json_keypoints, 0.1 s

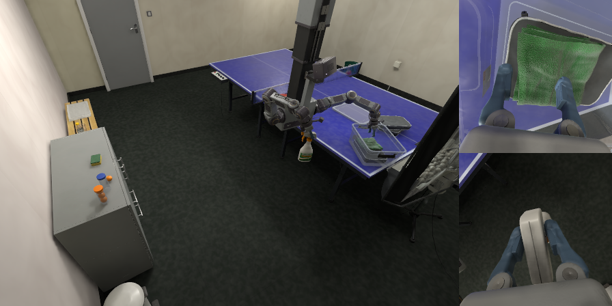R 420 -191 361, 20 46 -87, 92 -40 0, 23. L 291 649 48, 18 11 -98, 90 -43 12, 57. Base. Camera 1298 -1160 1227, -69 32 -65, 41 91 1
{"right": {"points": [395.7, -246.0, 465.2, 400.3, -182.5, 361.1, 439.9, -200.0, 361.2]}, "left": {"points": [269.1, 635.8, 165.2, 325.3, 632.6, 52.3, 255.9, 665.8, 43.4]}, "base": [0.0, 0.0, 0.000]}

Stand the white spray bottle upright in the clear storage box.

{"right": {"points": [395.6, -246.3, 466.4, 410.9, -187.6, 362.3, 429.2, -195.7, 362.4]}, "left": {"points": [271.6, 634.3, 176.6, 326.6, 631.4, 63.2, 257.2, 664.7, 55.0]}, "base": [0.0, -0.1, 0.000]}
